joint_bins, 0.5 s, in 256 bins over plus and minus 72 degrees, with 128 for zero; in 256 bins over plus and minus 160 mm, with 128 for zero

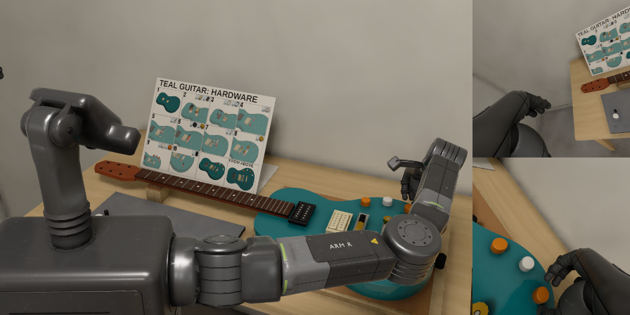R joints 70 81 -53 55 97 -63 -29, 472 -693 85, 1 -2 -100, 100 -4 1, 35, tips 15 22 124, 24 71 125, 6 72 125, -10 40 65, -22 40 59. L joints 139 51 -68 94 96 -115 45, 389 268 460, 1 -1 -100, -100 0 -1, 96, tips 15 12 123, 21 -106 124, 4 -106 125, -13 -107 122, -28 -104 102. Torso joints 225. Base. Camera -529 -263 817, 86 2 -51, 1 -100 -2

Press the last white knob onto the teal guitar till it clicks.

130 127 129 127 126 125 128 92 128 128 128 128 128 128 128 128 128 128 128 128 129 127 129 128 128 128 128 128 128 128 255 128 128 128 128 128 128 128 128 128 128 128 128 128 128 128 128 128 128 128
